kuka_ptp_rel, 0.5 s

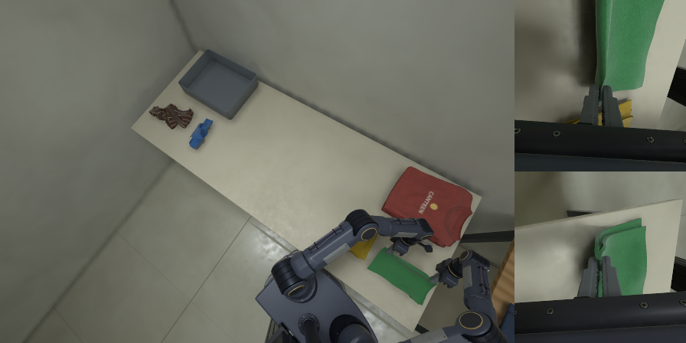R joints 5 63 -4 64 -23 80 89, 504 -278 62, -46 -9 -88, -88 -12 47, 5. L joints -15 80 18 54 -19 80 -44, 473 -73 60, -47 -8 -88, -87 -12 48, 4. Torso joints 549. Base. Camera 140 266 1341, 13 30 -94, 71 -69 -13

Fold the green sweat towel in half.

R: PTP_REL {A1 0.21, A2 8.42, A3 -0.26, A4 -12.42, A5 0.43, A6 5.03, A7 -1.58}
R: GRIP(4.2)
L: PTP_REL {A1 0.54, A2 7.20, A3 -0.59, A4 -12.43, A5 -0.07, A6 5.44, A7 -3.90}
L: GRIP(4.1)
